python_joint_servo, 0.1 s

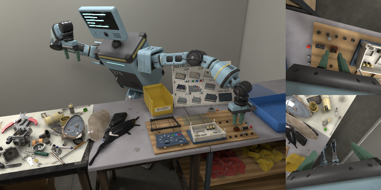R joints 149 40 -71 108 -57 115 -100, 393 -179 376, 0 0 -100, 0 -100 0, 110. L joints 35 108 -73 46 -22 64 -30, 144 861 67, -1 0 -100, 70 -71 -1, 28. Torso joints 327. Base. Camera 1243 1065 792, -70 -55 -46, -59 81 -7
right.servo_j([2.598, 0.692, -1.248, 1.889, -0.991, 2.001, -1.754])
right.gripper.move(0.110)
left.servo_j([0.617, 1.876, -1.275, 0.798, -0.379, 1.122, -0.529])
left.gripper.move(0.028)
torso.move(0.327)
base.move(0.000, 0.000, 0.000)

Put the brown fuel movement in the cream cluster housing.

left.servo_j([0.615, 1.859, -1.276, 0.797, -0.381, 1.105, -0.529])
left.gripper.move(0.036)
